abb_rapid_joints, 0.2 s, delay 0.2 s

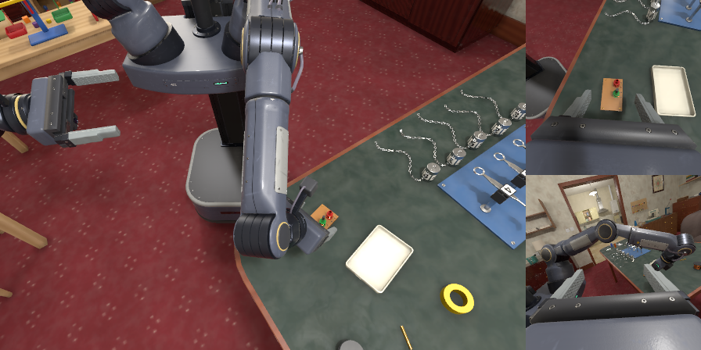R joints 13 44 6 88 54 88 62, 473 -66 319, -23 97 -7, 95 21 -20, 110. L joints 0 83 -12 31 145 -98 142, 576 301 64, -48 45 -75, 70 71 -2, 80. Torso joints 533. Camera 858 237 660, -55 -7 -83, -3 100 -7
T_ROB_R: MoveAbsJ [12.8,43.5,5.8,87.9,54.4,88.3,61.8], vmax, fine, tool0;
T_ROB_R: g_MoveTo 110.0;
T_ROB_L: MoveAbsJ [-0.2,83.2,-11.8,30.9,145.1,-98.4,141.6], vmax, fine, tool0;
T_ROB_L: g_MoveTo 80.0;
Set_torso [532.5];

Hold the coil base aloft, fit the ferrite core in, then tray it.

T_ROB_R: MoveAbsJ [12.8,43.6,5.8,87.9,54.4,88.3,61.8], vmax, fine, tool0;
T_ROB_L: MoveAbsJ [0.5,86.1,-11.5,26.9,145.2,-97.9,142.2], vmax, fine, tool0;
